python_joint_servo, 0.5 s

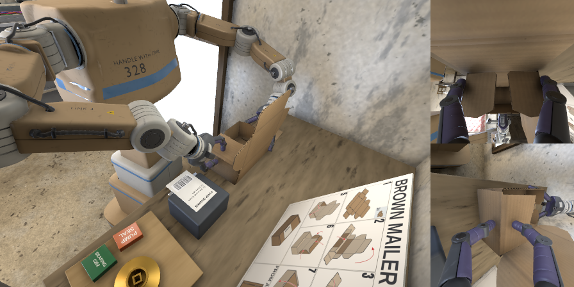R joints 93 44 -105 104 -33 12 75, 437 -101 921, 14 70 -70, 13 69 71, 29, tips 0 -21 146, 0 25 147. L joints 85 19 -107 46 -48 54 -59, 487 110 864, -15 -74 -66, 98 -20 -1, 126, tips 0 77 145, 0 -75 146. Torso joints 472. Base. Camera 616 -513 1357, -32 69 -65, 88 47 7
right.servo_j([1.631, 0.762, -1.824, 1.811, -0.580, 0.206, 1.304])
right.gripper.move(0.029)
right.move_thumb(0.000, -0.021, 0.146)
right.move_index(0.000, 0.025, 0.147)
left.servo_j([1.483, 0.326, -1.873, 0.800, -0.843, 0.940, -1.026])
left.gripper.move(0.126)
left.move_thumb(0.000, 0.077, 0.145)
left.move_index(0.000, -0.075, 0.146)
torso.move(0.472)
base.move(0.000, 0.000, 0.000)

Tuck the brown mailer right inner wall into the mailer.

right.servo_j([1.724, 0.569, -1.857, 1.735, -0.790, 0.173, 1.419])
right.gripper.move(0.016)
right.move_thumb(0.000, -0.015, 0.144)
right.move_index(0.000, 0.013, 0.144)
left.servo_j([1.482, 0.325, -1.872, 0.800, -0.843, 0.940, -1.024])
left.gripper.move(0.120)
left.move_thumb(0.000, 0.069, 0.148)
left.move_index(0.000, -0.067, 0.149)
